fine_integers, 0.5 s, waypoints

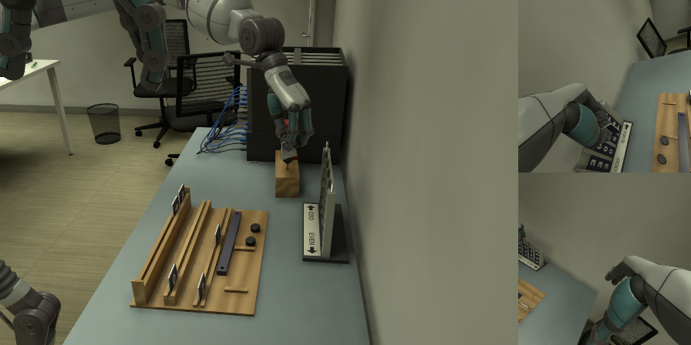R 605 -339 1339, 0 0 -100, 100 0 0, 119, tips 21 -14 152, 30 130 154, 6 130 155. L 803 163 1045, 4 -1 -100, -68 73 -4, 0, tips 21 -47 153, 29 -67 154, 6 -68 154. Base. Camera 808 -720 1433, -7 88 -47, 100 8 0
60516,-33876,133907,22205,22208,-41,11900,2130,-1357,15191,2993,12959,15360,575,13028,15451,80270,16343,104467,-11365,28951,-419,15,2101,-4676,15314,2934,-6671,15446,561,-6792,15438,0,0,0

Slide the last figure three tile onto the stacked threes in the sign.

60516,-33867,133959,22204,22207,-39,11900,2125,-1353,15192,2996,12954,15362,572,13023,15453,87564,22492,104661,-19291,24302,-448,97,2279,-5948,14876,2896,-5740,15108,619,-6397,15236,13,0,-1
